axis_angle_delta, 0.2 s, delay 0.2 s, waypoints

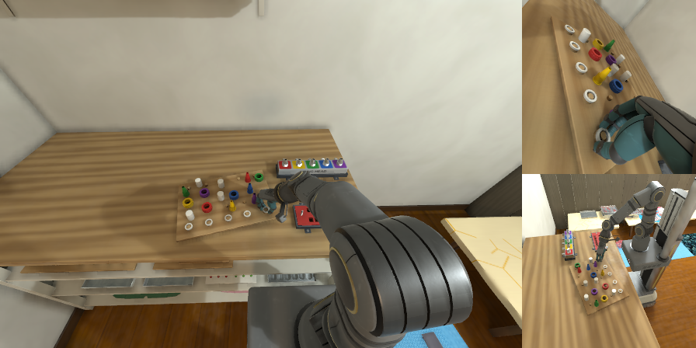R 396 128 25, 0 0 -100, 67 74 0, 15, tips 12 25 104, 20 53 105, 5 54 105. Base. Camera 20 157 584, 70 -2 -72, -3 -100 0

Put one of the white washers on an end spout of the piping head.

position: 0.9 -0.2 2.3; rotation: -0.47 0.14 0.87 0.4; gripper: 0.1; thumb: 0.1 2.1 -0.8; index: -0.3 -1.1 -0.3; middle: 0.0 -1.2 -0.5
base: 0.0 0.0 0.0
